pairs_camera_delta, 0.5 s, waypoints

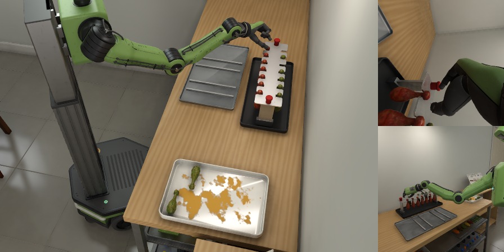R 355 -379 1720, 76 56 34, 36 -79 49, 22, tips 17 20 125, 15 70 126, 6 43 74, -10 40 66. Base. Camera 1200, -1 -67 -74

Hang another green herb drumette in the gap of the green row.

position x=+0 y=-16 z=-18 rotation rx=+0.1 ry=+0.1 rz=+0.0 grip=-4 thumb thumb_x=-2 thumb_y=+4 thumb_z=+0 index index_x=+0 index_y=-1 index_z=+0 middle middle_x=+0 middle_y=+0 middle_z=+0 ring ring_x=+0 ring_y=+0 ring_z=-1 | base forward=+0 left=+0 turn_left=+0.0
